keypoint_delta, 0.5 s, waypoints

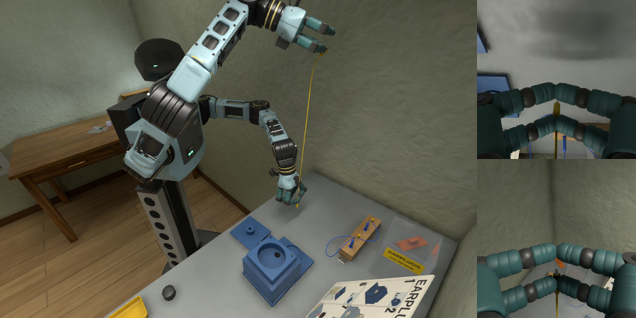R 213 72 562, 88 42 -23, -25 -1 -97, 0, tips 19 -7 108, 19 7 108, -19 8 109, -19 -7 108. L 158 606 590, 16 97 -20, 76 1 65, 0, tips 19 4 110, 19 -7 111, -19 -6 111, -19 6 111. Base. Camera 697, -4 55 83, 100 8 0

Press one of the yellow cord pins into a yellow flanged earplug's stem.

R501516506481519463474520465t500501499i500499499m500498498r500502499 L503432509499502507502501504t500495497i500507495m500507495r500493495 B500500500
